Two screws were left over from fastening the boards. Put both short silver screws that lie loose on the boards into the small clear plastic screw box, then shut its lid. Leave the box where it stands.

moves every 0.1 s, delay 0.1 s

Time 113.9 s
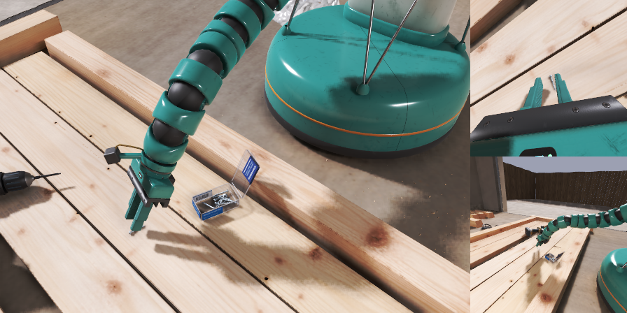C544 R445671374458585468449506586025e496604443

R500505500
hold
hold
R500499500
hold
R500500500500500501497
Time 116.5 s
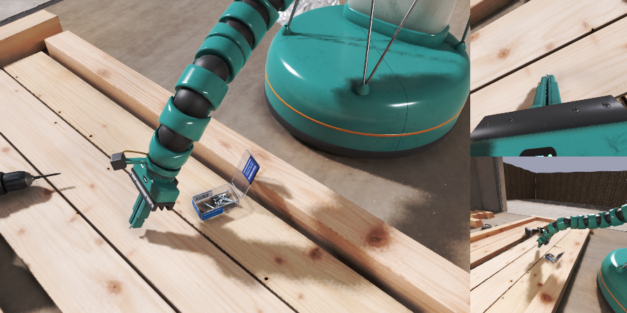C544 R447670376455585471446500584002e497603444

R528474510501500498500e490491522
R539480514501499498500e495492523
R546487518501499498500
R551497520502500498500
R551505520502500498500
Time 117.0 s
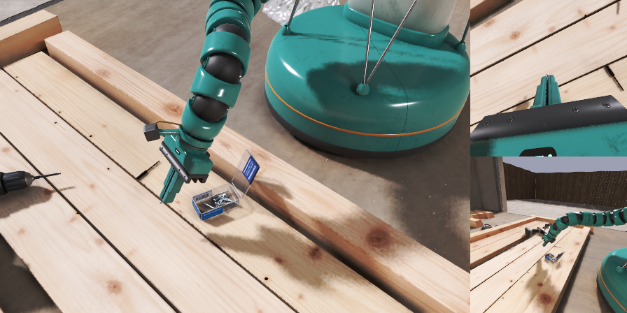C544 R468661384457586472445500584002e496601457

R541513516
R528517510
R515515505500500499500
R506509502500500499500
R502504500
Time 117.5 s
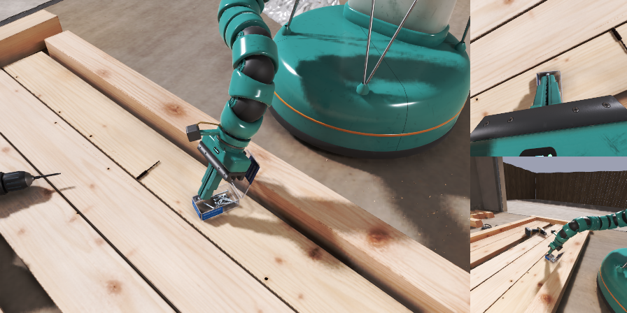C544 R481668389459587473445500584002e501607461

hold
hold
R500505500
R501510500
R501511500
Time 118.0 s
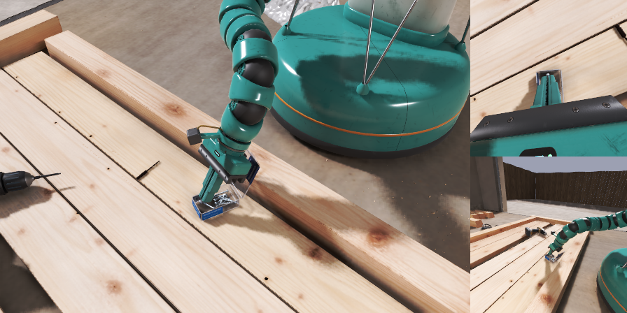C544 R482671389459587473445500584002e501608461

R500509501500500500511
R500505501
hold
hold
hold
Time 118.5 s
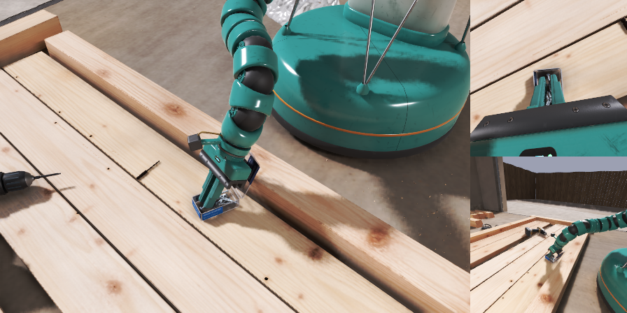C544 R482674389459587473445500584013e502609461

hold
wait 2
R501496500
R503490501
R506480503
R510471506501498501500
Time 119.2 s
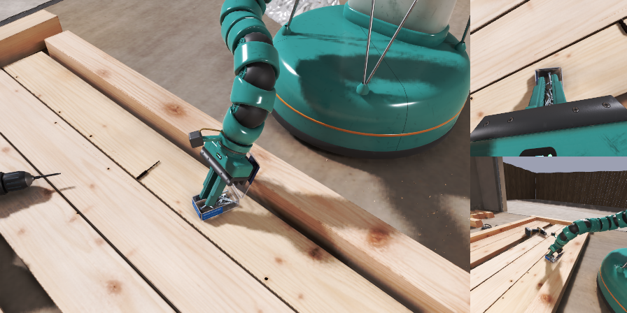C544 R483669390459587473445500583013e501607462

R517460508500495501500
R524454512500492500496
R532453515500489500500
R537458517501487500487
R539468519501488500500e500484509
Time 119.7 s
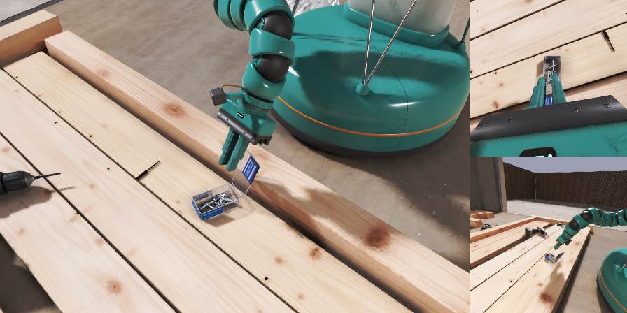C544 R498647397464587466432500573000e499598468

R539479519501490500500e501485508
R534494517501492500500
R528506513501494500500
R519518510500496499500
R512525506500497499500
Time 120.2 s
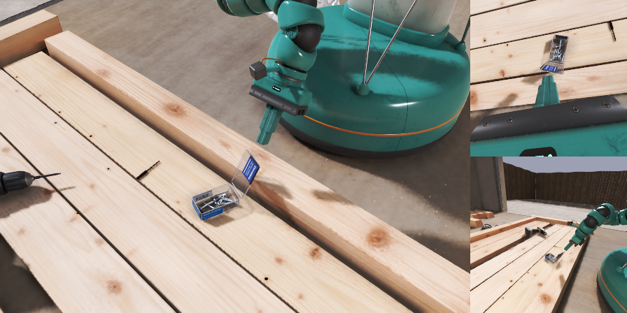C544 R514646405468587462423500563000e501596473

R503528501e503513507
R496525498e504516505
R494517498e502512505
R497508499
R498503500
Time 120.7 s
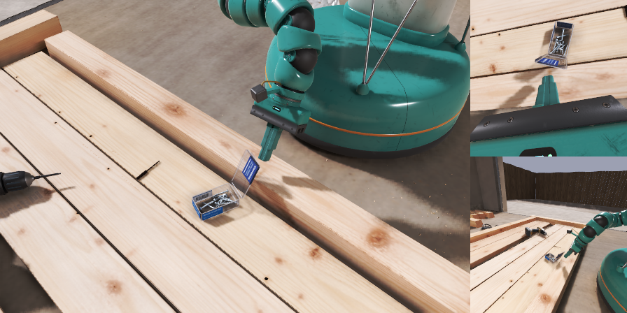C544 R513657405469587462422500562000e503602475

R499501500
hold
hold
R495499498
R489498495
R484496492
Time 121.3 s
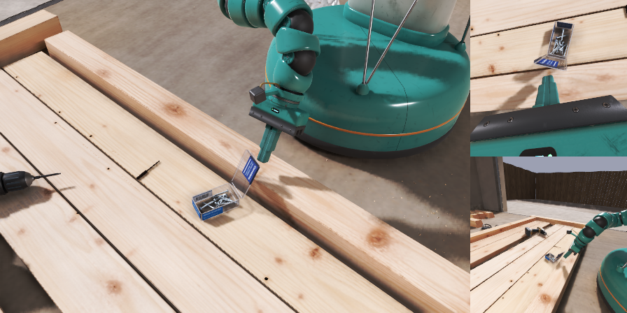C544 R511657404469587462422500562000e501602475

R481494491
R477493489e494502498
R473494486e495505496
R471499484
R470505485
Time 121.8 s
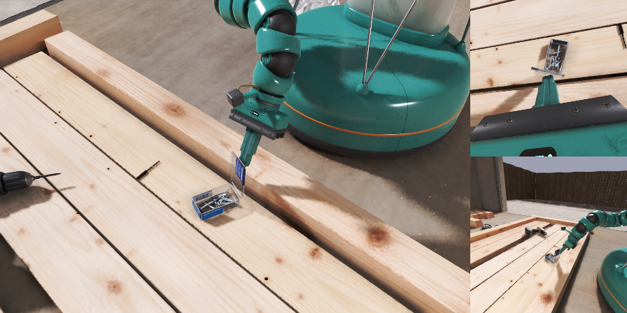C544 R499654398470587462422500562000e497601473

R470510486
R471512485
R473515486
R477515487
R484515490
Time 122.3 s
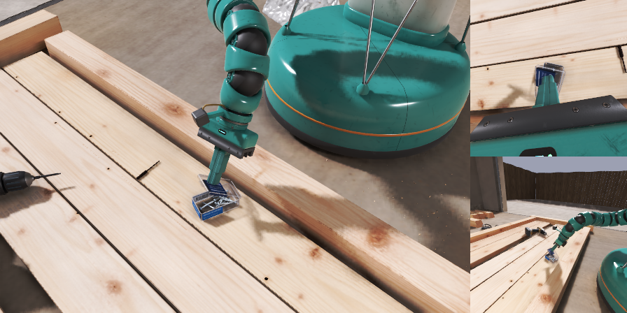C544 R484661390470588462422500562000e493602468

R490514493
R495512496
R498509498
R500507499
R500506500
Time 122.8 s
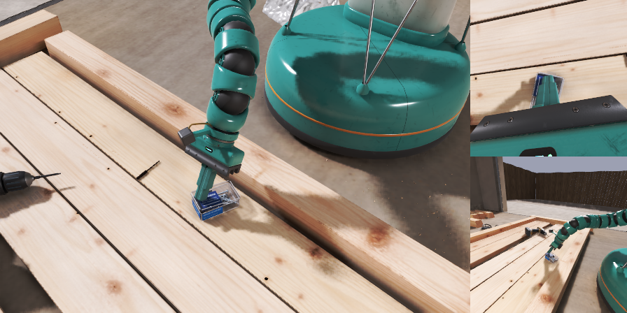C544 R480668387470587462422500562000e494605467

R500505500
R500506500
hold
hold
R500507500
R500508500
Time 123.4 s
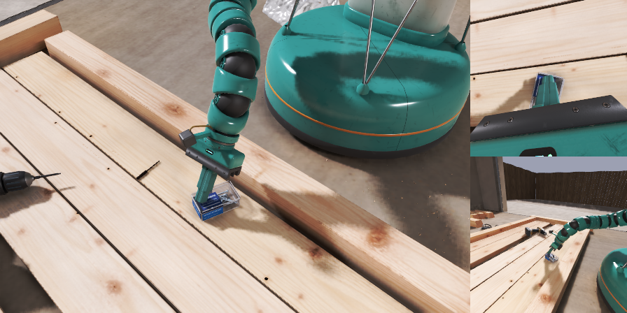C544 R480669387469587461422500562000e495606467

hold
hold
hold
R501496501501500500500
R502485503501500500540
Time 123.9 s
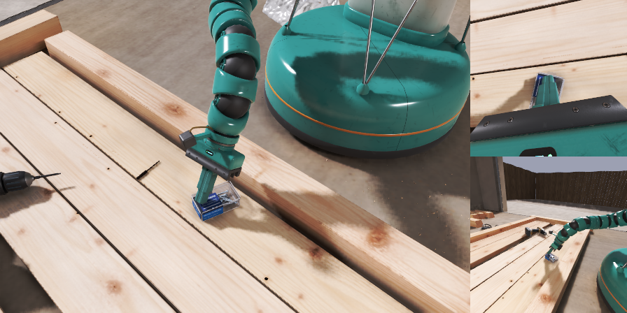C544 R480669388469587462422499562000e495606467

R504466505500500500540
R507453508500500500540e495486508
R508455511500500500540e497489507
R507463509500500500540e497489505
R504479507501500500540
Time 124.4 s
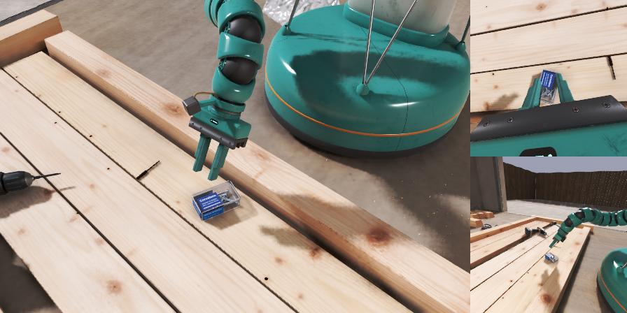C544 R483649392469587461422499562048e492599470

R503490503
R501497502
hold
hold
hold
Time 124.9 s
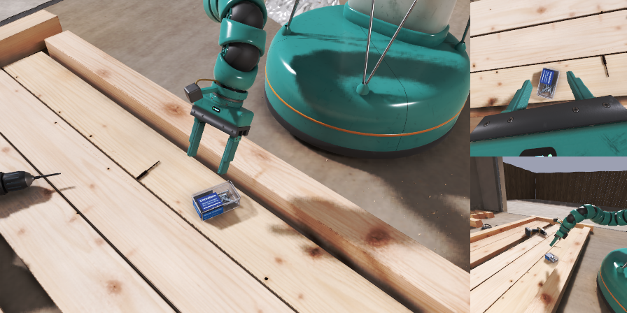C544 R484647392469587462422499562070e492598470

hold
hold
hold
R500499500
hold
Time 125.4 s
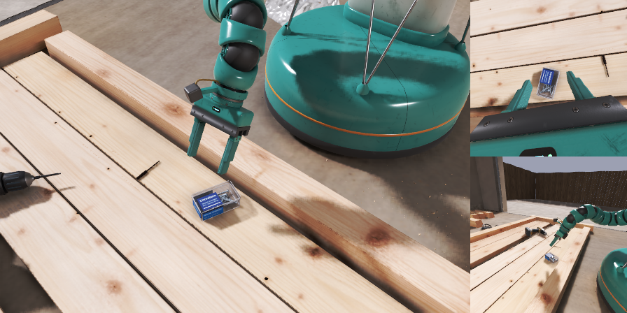C544 R484646393469587462422499562070e492598470

hold
hold
hold
hold
hold
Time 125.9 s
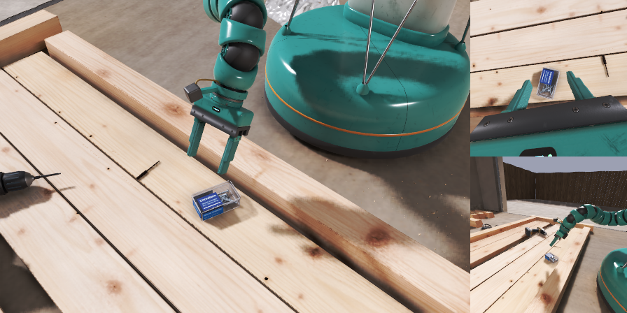C544 R483646393469587462422499562070e492598470

done
